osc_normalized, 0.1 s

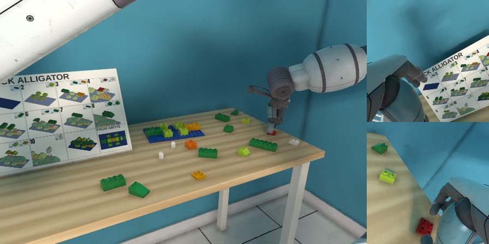R 532 -405 758, 0 1 -100, 47 -88 0, 26, tips 24 26 133, 25 91 135, 9 55 93. L 637 451 1133, 0 0 -100, -100 0 0, 119, tips 21 14 152, 30 -130 154, 6 -130 154. Base. Camera -151 461 1199, 78 -50 -37, -53 -85 1

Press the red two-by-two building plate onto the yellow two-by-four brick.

[0.001, 0.000, -0.026, 0.000, 0.000, 0.000, 0.55, 0.000, 0.000, 0.000, 0.000, 0.000, 0.000, 0.000, 0.000, 0.000, 0.000, 0.000, 0.000, 0.000, 0.000, 0.000, -1.00, 0.000, 0.000, 0.000, 0.000, 0.000, 0.000, 0.000, 0.000, 0.000, 0.000, 0.000, 0.000]
